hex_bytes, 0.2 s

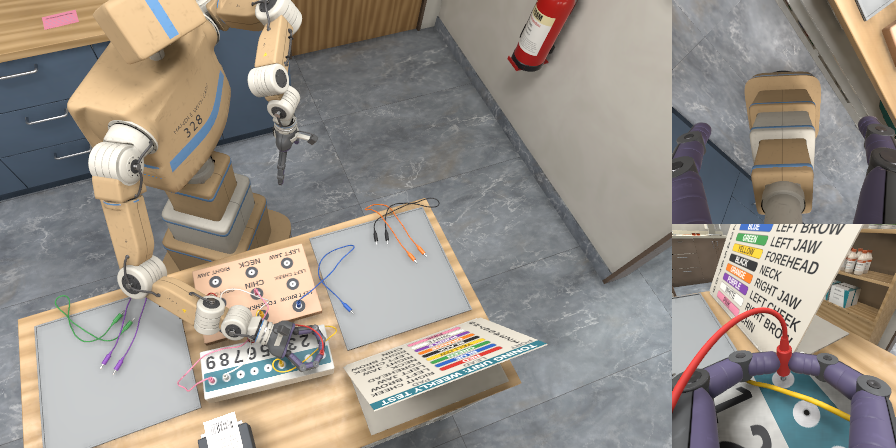R 13 1218 286, 94 22 -27, -28 1 -96, 5, tips 0 -11 129, 0 11 130. L -98 1123 820, 0 100 0, -26 0 -97, 126, tips 0 75 146, 0 -74 147. Base. Camera 1310, 3 88 48, 100 -3 0

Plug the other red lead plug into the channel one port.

7907FF816800800800FFF80080E7F28007F37F3800800800800800800000800800800800800800800800800
